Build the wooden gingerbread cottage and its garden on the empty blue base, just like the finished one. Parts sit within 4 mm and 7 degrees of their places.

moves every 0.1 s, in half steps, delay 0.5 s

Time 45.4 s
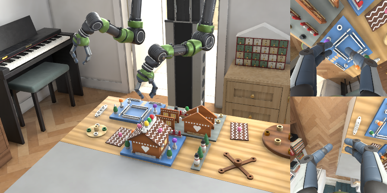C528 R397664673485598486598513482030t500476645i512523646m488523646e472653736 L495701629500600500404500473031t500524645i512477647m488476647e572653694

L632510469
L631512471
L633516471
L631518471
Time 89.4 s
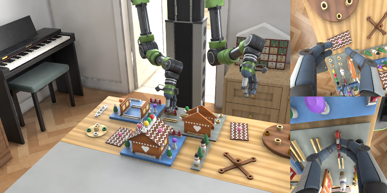C528 R517726633501600500541500591003t500489646i512509647m488509647e491674730 L608686593505598480435488425030t500524645i512477646m488476647e590675689

R498472502m500491496
R485454514500500502500
R464440532502500502500
R438440554503500505500
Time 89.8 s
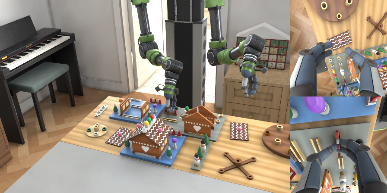C528 R517726633501600500541500591001t500490645i512509646m488509647e491674729 L608686593505598480435488425030t500524645i512477646m488476647e590675689

R416448570505500505500
R402460582505500505500
R397472587505500505500
R395482589505500505500
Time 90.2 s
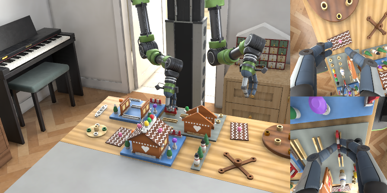C528 R515720635500600500541500591001t500490645i512509647m488509646e490674731 L608686593505598480435488425030t500524645i512477646m488476647e590675689

R395488589505500507500
R395496589505500507500
R395504589
R397514587505500505500
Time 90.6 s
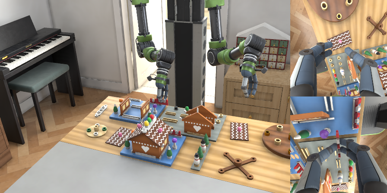C528 R500713648498600503541499591001t500490645i512509647m488508646e485676743 L607686594505598480435488425030t500524645i512477646m488476647e590675689

R404526582505500505500
R423536566505500507500
R450544542
R476538522
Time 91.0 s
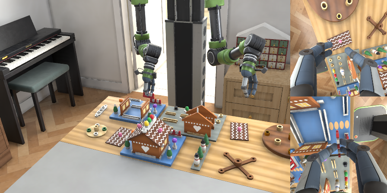C528 R484711660495600505541498591001t500490645i512509647m488508646e481676759 L608686594505598480435488425030t500524645i512477646m488476647e590675689

R490524510
hold
hold
hold
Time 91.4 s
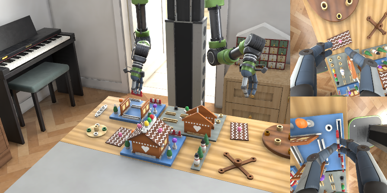C528 R468717674492599508541496591001t500490645i512509647m488508646e484674771 L607686594505598480435488425030t500524645i512477646m488476647e590675689

R502502502500498500500
R501506504502496500500
R501512504
R502514502500498500500
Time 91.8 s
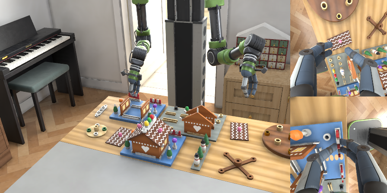C528 R466720675491599508541496591001t500490645i512509647m488508646e484674772 L607686593505598480435488425030t500524645i512477646m488476647e590675689

R504512501
R504508499498500498500
R500508502494500489500
R493510505490500478500
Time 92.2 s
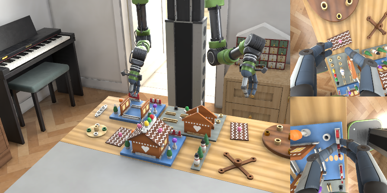C528 R467721675491599509540496592001t500490645i512509647m488508646e484674772 L607686594505598480435488425030t500524645i512477646m488476647e590675689

R493510507489500480500
R495510503
R498506502497500495500t500509496i500491496
hold
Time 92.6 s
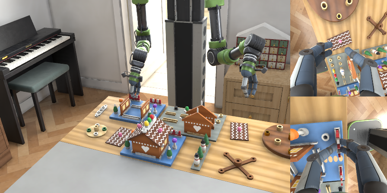C528 R467723675492599508540496592001t500490645i512509647m488508646e484674773 L607686594505598480435488425030t500524645i512477646m488476647e590675689

R500500502
hold
hold
hold
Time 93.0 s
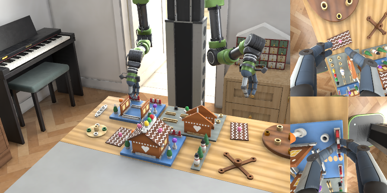C528 R466725675501600503539497592001t500490645i512509647m488508646e487673775 L607686594505598480435488425030t500524645i512477646m488476647e590675689

hold
R502502502
hold
hold
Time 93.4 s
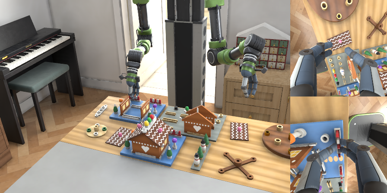C528 R466725675502600503539497592001t500490645i512509646m488508646e487673775 L607686593505598480435488425030t500524645i512477646m488476647e590675689

R502500502t500507497i500493497m500494497
R502498502t500502499i500498499m500498499
Rt500499500i500501500m500501500
R502494502t500498500i500502500m500502500
R502480500500498500500t500497500i500503500m500503500
R507462497500496500500t500496500i500504500m500504500
R530448479500488500500t500490500i500511500m500511500
R560442462500480500500
R586444442498474500500t500493500
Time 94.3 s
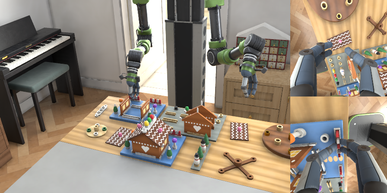C528 R467725675502600503539496592005t500488645i512510647m488510646e487673775 L607686593505598480435488425030t500524645i512477646m488476647e590675689

R601452433498474500500
R610462428498476500500
R615468427500478500500
R617474425500478500500m500501500
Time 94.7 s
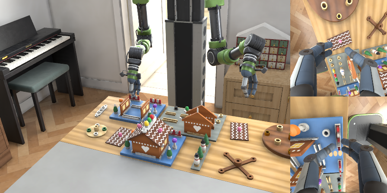C528 R471718672501600503534497594021t500480645i512519646m488518646e485674772 L607686594505598480435488425030t500524645i512477646m488476647e590675689

R617476425498478500500
R617480425498478498500
R615482425498478498500
R615484423498478498500
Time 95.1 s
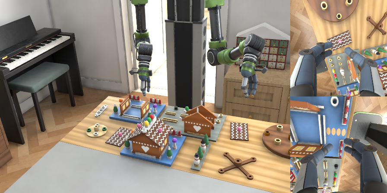C528 R489711660500600503520497598028t500477645i512522647m488521646e481676759 L607686593505598480435488425030t500524645i512477646m488476647e590675689

R615488423498478500500
R617490423498478500500
R617494425498478500500
R615496425498478498500
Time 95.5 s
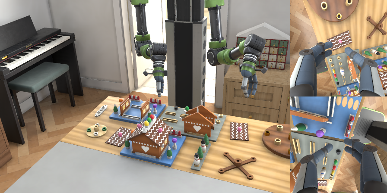C528 R511707645500600502505498600028t500477645i512522647m488522646e485676742 L608686593505598480435488425030t500524645i512477646m488476647e590675689

R615502425496476497500
R610510428496476497500
R601520435496476497500
R574530452498478500500
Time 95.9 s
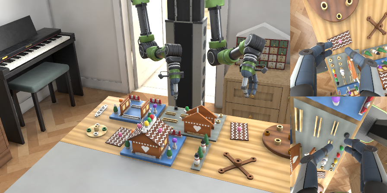C528 R529706633499600502494498600028t500477645i512522647m488522646e494673726 L608686593505598480435488425030t500524645i512477646m488476647e590675689

R546534472498482500500
R520528489
hold
hold
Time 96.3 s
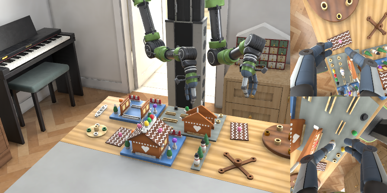C528 R548707621499600501480499598028t500477645i512522647m488522646e503666712 L608686593505598480435488425030t500524645i512477646m488476647e590675689

R498500502
hold
hold
hold
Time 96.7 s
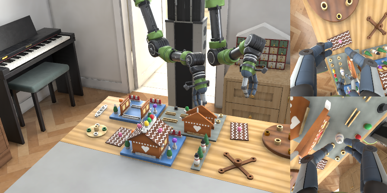C528 R554712617499600501472499596028t500477645i512522647m488522646e506664708 L608686593505598480435488425030t500524645i512477646m488476647e590675689

hold
R497496504
hold
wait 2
R498508502
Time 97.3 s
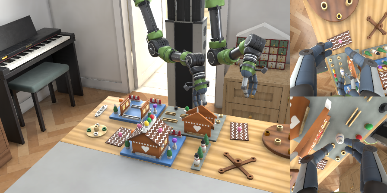C528 R554712616500600500472500596028t500477645i512522647m488522646e506664708 L608686593505598480435488425030t500524645i512477646m488476647e590675689

R498518502
R496530501
R496536501498500498500
R498534502
R497528504
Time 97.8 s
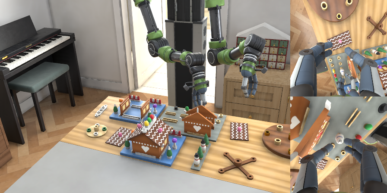C528 R553712617500600500472500596028t500477645i512522647m488522646e506664708 L608686593505598480435488425030t500524645i512477646m488476647e590675689

R499516504
hold
R500502502
hold
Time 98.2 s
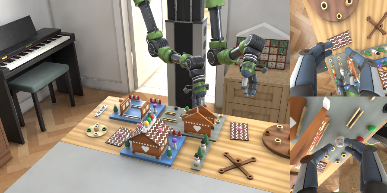C528 R553718616500600500472500596028t500477645i512522647m488522646e506664709 L608686593505598480435488425030t500524645i512477646m488476647e590675689

hold
hold
Rt500504500i500495500m500496500
hold
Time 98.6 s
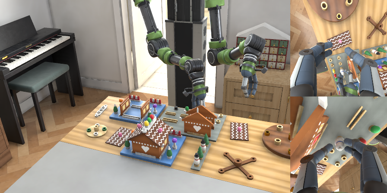C528 R553721617500600500472500596028t500477645i512522647m488522646e505664709 L608686593505598480435488425030t500524645i512477646m488476647e590675689

Rt500504500i500495500m500496500
Rt500504500i500495500m500496500
Rt500504500i500495500m500496500
Rt500504500i500495500m500496500
Rt500500501i500499500m500500501
Rt500504499i500497499m500497499
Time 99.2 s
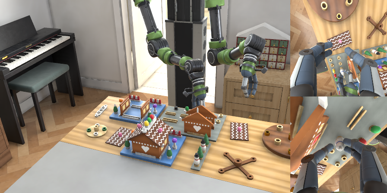C528 R553721616500600500472500596022t500480645i512518647m488519646e506664709 L608686593505598480435488425030t500524645i512477646m488476647e590675689

Rt500508496i500494497m500494497
Rt500511495i500492497m500492497
R500488502
R500472502i500492497m500491497
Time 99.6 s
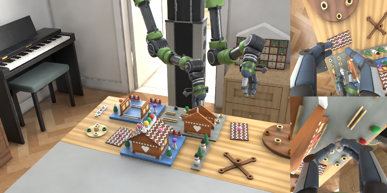C528 R553721616500600500472500596015t500483646i512514647m488516647e506664709 L608686593505598480435488425030t500524645i512477646m488476647e590675689

R488450508500506500500
R468430519500518500500
R441424534500526500500
R414432550500530500500
